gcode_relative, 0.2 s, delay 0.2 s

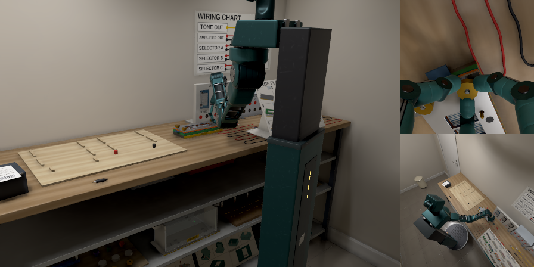R 450 -399 55, 0 0 -100, -35 94 0, 17, tips 0 -17 151, 15 8 150, -14 8 151. Base. Camera -476 1026 503, 57 -77 -29, -80 -60 2

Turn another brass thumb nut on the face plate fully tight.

G91 G1 X0.0 Y0.0 Z0.0 A-0.1 B-0.1 C-11.4 S19.6
M100 (thumb) 0.0 -1.2 0.4
